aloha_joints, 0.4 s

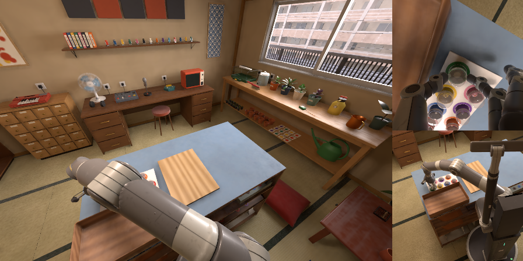R joints -54 60 -11 63 -7 67 -11, 533 530 64, 1 1 -100, 82 57 2, 41, tips 0 -33 176, 30 108 169, 0 31 178, -30 107 170. Torso joints 791. Base. Camera 24 136 853, 77 -20 -61, -25 -97 0
[-0.948, 1.044, -0.198, 1.107, -0.115, 1.161, -0.191, 0.27, 0.000, -0.033, 0.176, 0.030, 0.108, 0.169, 0.000, 0.031, 0.178, -0.030, 0.107, 0.170, 0.791, 0.000, 0.000, 0.000]

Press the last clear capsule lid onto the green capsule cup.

[-0.949, 1.037, -0.199, 1.107, -0.119, 1.169, -0.193, 0.17, 0.000, -0.028, 0.175, 0.030, 0.108, 0.169, 0.000, 0.023, 0.176, -0.030, 0.107, 0.169, 0.791, 0.000, 0.000, 0.000]
